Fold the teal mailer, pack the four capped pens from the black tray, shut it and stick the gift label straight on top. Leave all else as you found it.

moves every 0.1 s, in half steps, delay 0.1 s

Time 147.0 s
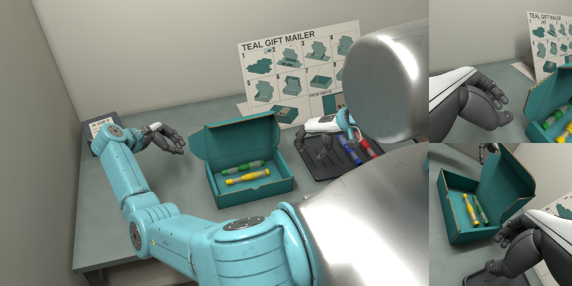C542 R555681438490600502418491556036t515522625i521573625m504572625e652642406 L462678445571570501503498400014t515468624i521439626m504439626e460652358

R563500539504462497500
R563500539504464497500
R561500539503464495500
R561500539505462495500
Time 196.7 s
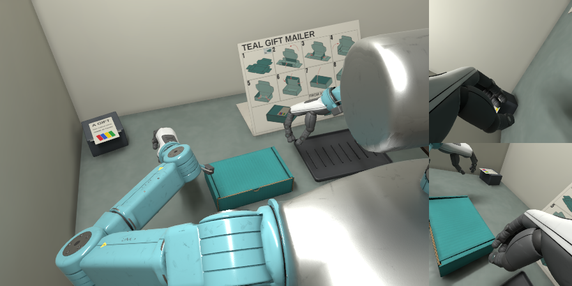C542 R542677445478594476422497562009t515535624i521558625m504559625e628638397 L443678441454581536518548414024t515473624i521434626m504433626e435645338

R487500506506488499500 L401498525509476509500e502496510
R485500506506488499500 L401498527511476508500e506502515
R485500506506488499500 L403506529511476506500
R485500506506488499500 L410510534511478508500
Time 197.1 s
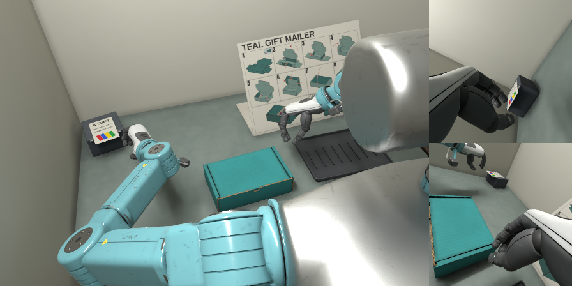C542 R539677447480595478416495554009t515535624i521558625m504559625e624637398 L422678447444576533530556422024t515473624i521434626m504433626e436646341

R487500506506488499500 L428518533518484509500
R487500506506488499500 L451526534524492512500
R487500506506488499500 L467536533531496516500
R486500504506488499500 L479540534533500515500
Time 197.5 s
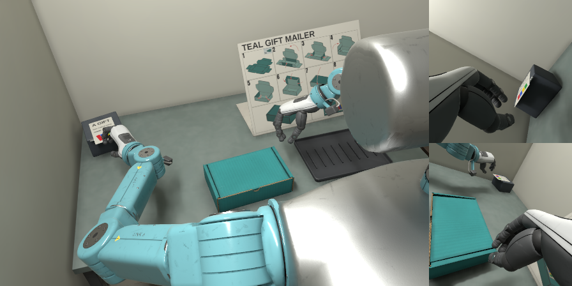C542 R536677448483597480412494546009t515535624i521558625m504559625e619636399 L409682454435565539531570435024t515473624i521434626m504433626e443652347

R490502503502492500500 L491528522520502509500
L499510508507502505500
L500500500502500502500
hold
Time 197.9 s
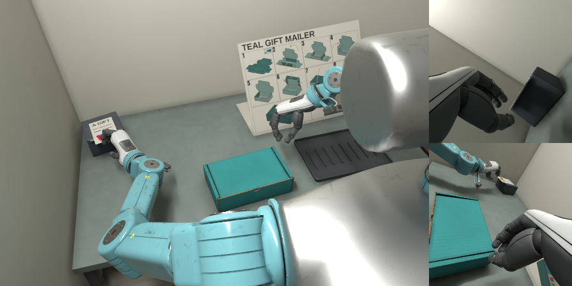C542 R535678448484597481410493543009t515535624i521558625m504559625e616635399 L407686457432558545527577442024t515473624i521434626m504433626e448655351

hold
hold
L498502516
L493504533
L492504542500498500500
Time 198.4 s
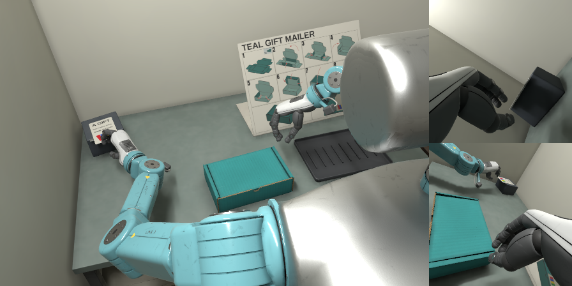C542 R535678448484597481410493543009t515535624i521558625m504559625e616635399 L407686459432558545527577442024t515473624i521434626m504433626e450655354

L492504540
L491502532
L490500526
L491500522
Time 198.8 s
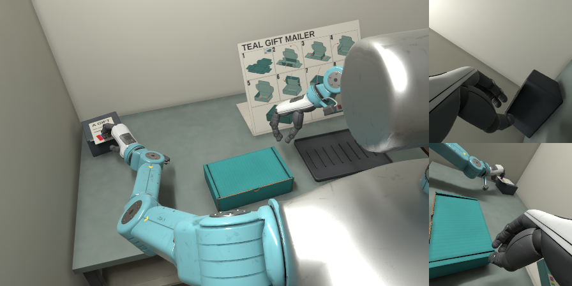C542 R535678448484597481410493543009t515535624i521558625m504559625e616635399 L405687467432558544528577442024t515473624i521434626m504433626e457652364

L493500519
L494498511
hold
hold
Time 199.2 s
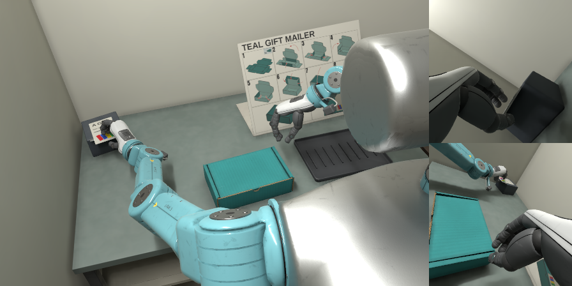C542 R535678448484597481410493543009t515535624i521558625m504559625e616635399 L404687470432558544527577442024t515473624i521434626m504433626e460649369

Lt500497500i500504500m500504500
Lt500494500i500506500m500506500
Li500506500m500506500
Lt500495500i500506500m500506500
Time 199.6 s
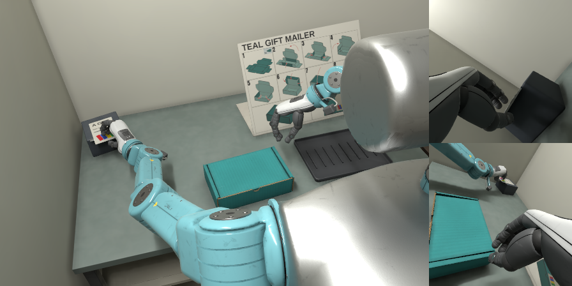C542 R535678448484597481410493543009t515535624i521558625m504559625e616635399 L404687470432558544528577442014t515468624i521439626m504439626e460649369

Lt500495500i500506500m500506500
Lt500495500i500507500m500506500
Lt500495500i500507500m500506500
Lt500494499i500502499m500505499
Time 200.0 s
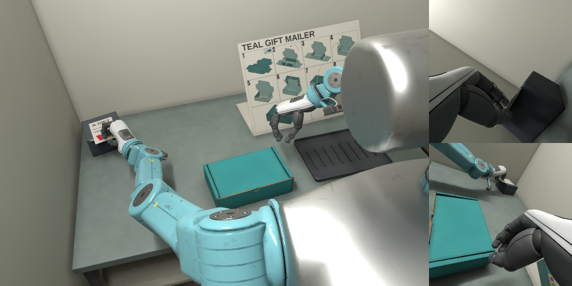C542 R535678448484597481410493543009t515535624i521558625m504559625e616635399 L404686470432558545527577442005t515465625i521444627m504446626e460650369

Lt501495499i500506498m500501499
Lt501491497i500509497m500501499
Lt502487495i499512495m500502498
Lt501486495i499513495m500503498
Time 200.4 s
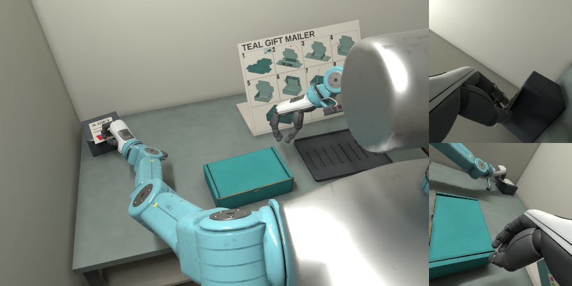C542 R535678448484597481410493543009t515535624i521558625m504559625e616635399 L403686470432558545527577442001t515462624i522445626m504448625e460649369

hold
Lt501489496
hold
hold
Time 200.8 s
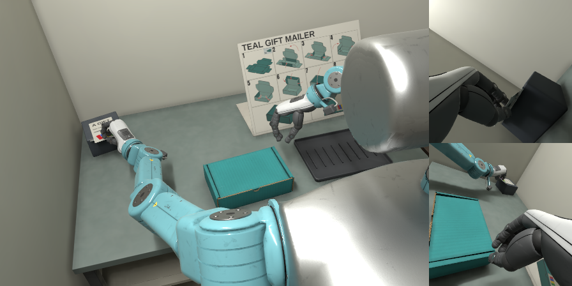C542 R535678448484597481410493543009t515535624i521558625m504559625e616635399 L403686470432558545527577443000t515461624i522445626m504448624e460649369

L502498500
L503488495
L505480493
L508472489
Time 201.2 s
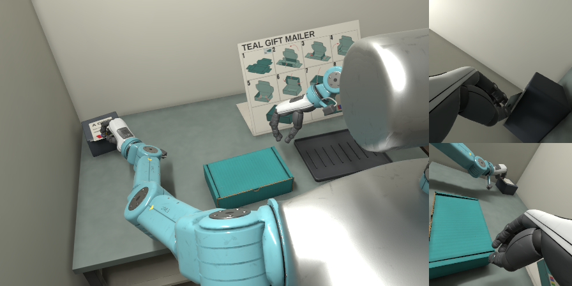C542 R535678449484597481410493543009t515535624i521558625m504559625e616635399 L404684469432558545528577442000t515459623i522447626m504448624e457650366

L509464482498500498500t501494498i498509497
L509460478496500499500t501496499i499506498e457498460
R500500500 L512456472496500499500i499505498
L517452465496500499500t501495498
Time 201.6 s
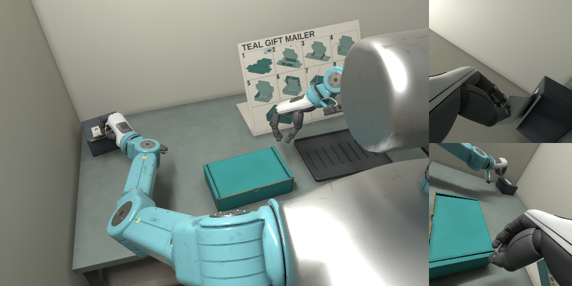C542 R535678448484597481410493543009t515535624i521558625m504559625e617635399 L406675464432560543528575441000t515460624i521449625m504448624e449651357

L521444454500500500500t501494498i499504498
L528438445502500502500t501493498i499505498
L538440442504500501500t501491497i499506497m500503498
L550448442504500501500t501490497i499507497m500504498
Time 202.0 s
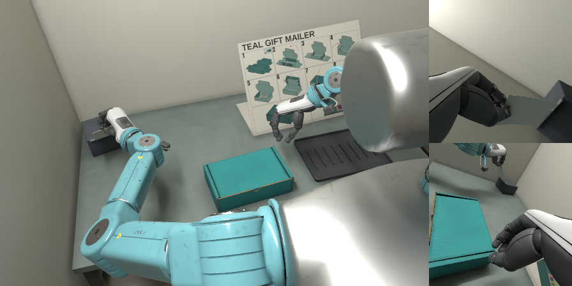C542 R535678448484597481410493543009t515535624i521558625m504559625e617635399 L412663454432559544528576441000t515460624i521449625m504448624e440649345

L569464447504502501500e478490463
L586480452502506502500
L597492457502506500500m501504498
L601498460502506500500
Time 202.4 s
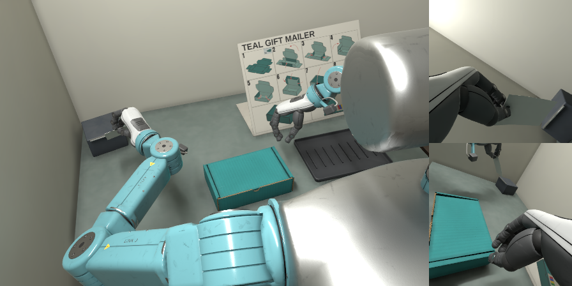C542 R535678448484597481410493543009t515535624i521558625m504559625e617635399 L429658443433558547525577441000t515460624i520449625m504448624e437649339

L601498462502506500500
L599500461502506502500e519526503
L601500460502506502500e523528507
L601500462502506500500e530532510
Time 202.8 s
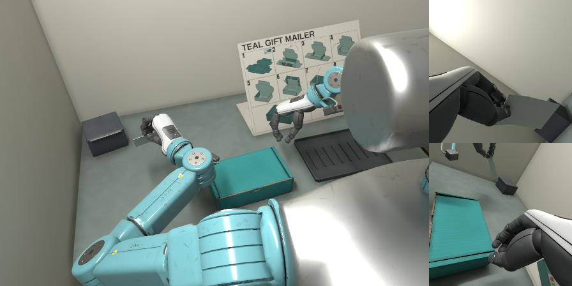C542 R535678448484597481410493543009t515535624i521558625m504559625e617635399 L450658435435557551522578441000t515460624i520449625m504448624e441654338

L601498462502506500500
L599498461500506500500
L599500461500506500500
L599502462502506500500e554538520
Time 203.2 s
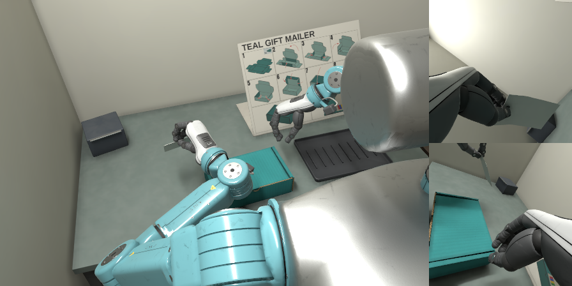C542 R535678448484597481410493543009t515535624i521558625m504559625e617635399 L472657427438557554520578441000t515460624i520449625m504448624e450662341

L599504471502506502500
L594508480e571544515
L584514493500502500500t501493498i500506498e580546506
L573520503t501495498i500505498m500503498
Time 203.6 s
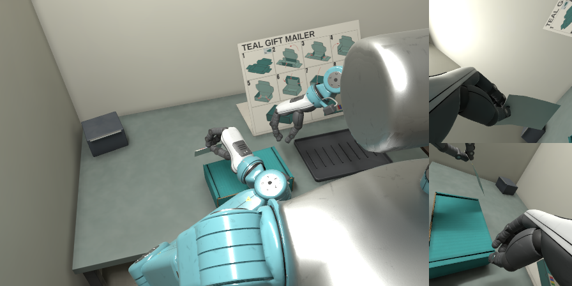C542 R535678448484597481410493543009t515535624i521558625m504559625e617635399 L491659422439556556517579441000t515460624i520449625m504448624e464671344

L565524512
L561526517t500495498m500503499
L564526519t500494498
L559524517t501492497i500505498e563518502
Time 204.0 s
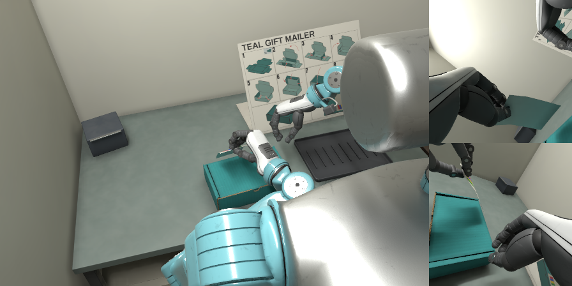C542 R535678448484597481410493543009t515535624i521558625m504559625e617635399 L505664425439556556517579441000t515460624i521449625m504449624e477675348

L536514511t501491497i500506498m500504498e543514493
L512506502t501492498i500505498
Lt500494498
Li499504498m500503498
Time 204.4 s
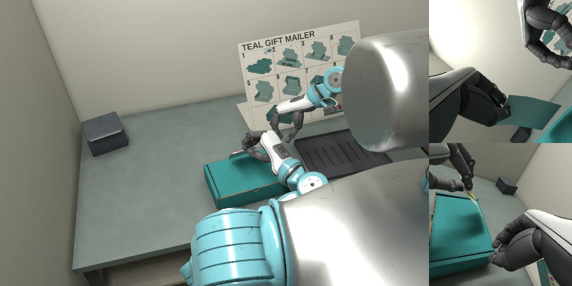C542 R535678448484597481410493543009t515535624i521558625m504559625e617635399 L510666427439556556517579441000t515460624i521449625m504449624e483677347

hold
L501504504499500504500
L503512510498498510500
L506518511498498512500
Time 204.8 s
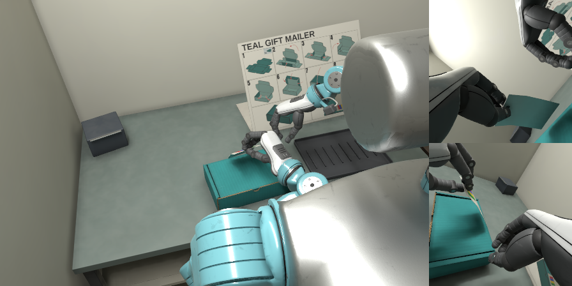C542 R535678448484597481410493543009t515535624i521558625m504559625e617635399 L510667428437554556515579440000t515460623i521448625m504449624e484677347

L503518508
L500516500498500502500
L501516494
R477500497 L504518489
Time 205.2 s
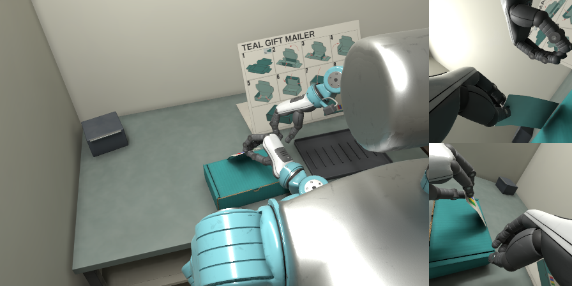C542 R535678448484597481410493543009t515535624i521558625m504559625e617635399 L510671428435552555512579439000t515460623i521448625m504449624e484677347

R438502489 L505520483
R404504482 L505520481
R394506480e412478495 L503522481
R410510481e424474493 L504524483
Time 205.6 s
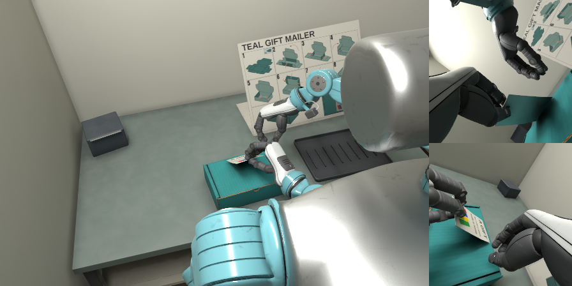C542 R518678445484597480410494543009t515535624i521558625m504559625e602633398 L512675424435553555512579439000t515460623i521448625m504449624e484679344

R436516481e448482492 L504524485
R459522482e468494491 L504524487
R471528482e480498491 L504526489
R479528483e487504492 L503526493
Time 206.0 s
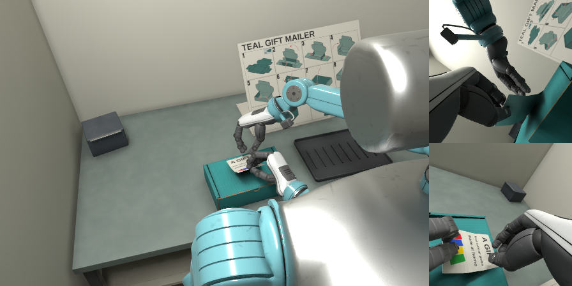C542 R508683441484597481410494543009t515535624i521558625m504559625e593631397 L512680421435552555512579439000t515460623i521448625m504449624e485680341

R488526488e493508493 L501526494
R495524493 L501520496
R497520496
R500514498 Lt500498499i500502499m500502499
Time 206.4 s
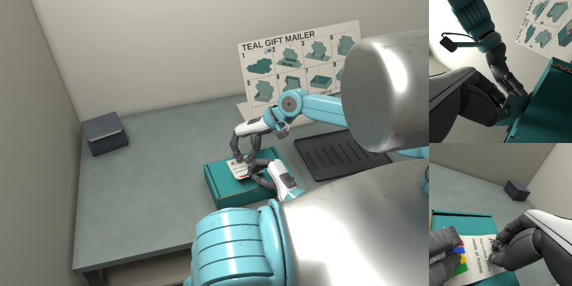C542 R506687439483597481410493543008t515535624i521558625m504558625e591632396 L513684421435552555512579440000t515460623i521448625m504449624e485680340

R502510498500500500500 Lt501500500i500500501m500501500
L500502500t500501500i500499500m500499500
Lt500501500i500498500m500498500
Rm500502502 Lt500502500i500497499m500497500
